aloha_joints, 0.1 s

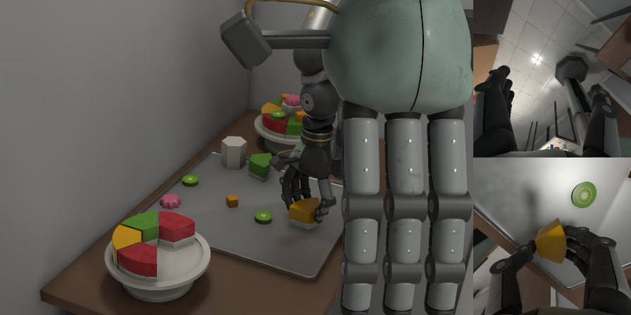R joints 89 69 -144 116 -37 -21 -173, 306 -388 44, 0 0 -100, 49 -87 0, 44, tips 0 -32 145, 23 27 146, 0 29 147, -23 26 146. L joints -11 137 23 116 -71 43 -132, 430 357 515, 0 0 -100, 0 -100 0, 126, tips 0 76 145, 23 -74 147, 0 -74 147, -23 -74 147. Torso joints 862. Base. Camera 542 699 741, -7 -88 -47, -100 6 4
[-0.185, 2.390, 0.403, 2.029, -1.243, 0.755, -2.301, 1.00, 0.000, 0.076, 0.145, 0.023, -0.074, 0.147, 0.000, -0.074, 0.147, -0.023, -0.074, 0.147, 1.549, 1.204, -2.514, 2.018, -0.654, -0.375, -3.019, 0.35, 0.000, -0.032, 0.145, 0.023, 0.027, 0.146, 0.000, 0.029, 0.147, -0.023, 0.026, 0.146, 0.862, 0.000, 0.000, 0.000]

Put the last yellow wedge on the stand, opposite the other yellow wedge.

[-0.185, 2.389, 0.402, 2.031, -1.243, 0.754, -2.300, 1.00, 0.000, 0.076, 0.145, 0.023, -0.074, 0.147, 0.000, -0.074, 0.147, -0.023, -0.074, 0.147, 1.558, 1.271, -2.388, 2.082, -0.806, -0.376, -2.935, 0.22, 0.000, -0.029, 0.145, 0.023, 0.024, 0.146, 0.000, 0.027, 0.146, -0.023, 0.024, 0.146, 0.863, 0.000, 0.000, 0.000]
